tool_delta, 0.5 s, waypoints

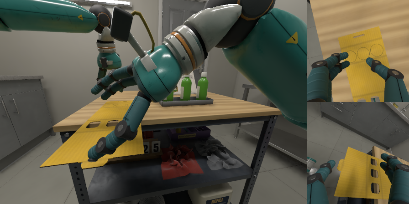R -90 66 166, -81 59 5, -29 -48 83, 109, tips 0 -64 146, 12 62 147, -12 62 147. L -170 59 449, -4 94 33, 99 9 -13, 40, tips 0 28 145, 12 -30 146, -12 -27 146. Base. Head -2 15. Camera 922, 0 26 97, 100 0 0

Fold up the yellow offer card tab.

R500501500501501499501t500500500i500500500m500500500 L461495487482500557506t500504501i500499501m500496501 B500500500 E499500
